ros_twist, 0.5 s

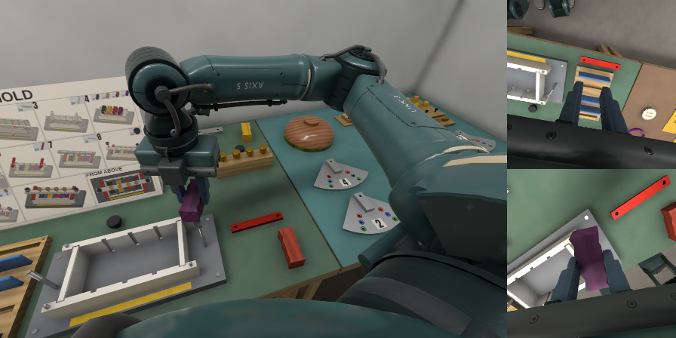R 371 -88 154, -1 -1 -100, -58 -82 1, 32. L 327 309 243, 1 0 -100, 27 96 0, 24. Base. Camera 99 -44 465, 61 -39 -69, -53 -85 0

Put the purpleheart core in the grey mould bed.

right_twist: {linear: {x: -0.014, y: 0.155, z: -0.068}, angular: {x: 0.02, y: 0.00, z: 0.62}}
right_gripper: {position: 0.000}
left_twist: {linear: {x: 0.000, y: 0.000, z: 0.000}, angular: {x: 0.00, y: 0.00, z: 0.00}}
left_gripper: {position: 0.024}
cmd_vel: {linear: {x: 0.000, y: 0.000}, angular: {z: 0.000}}
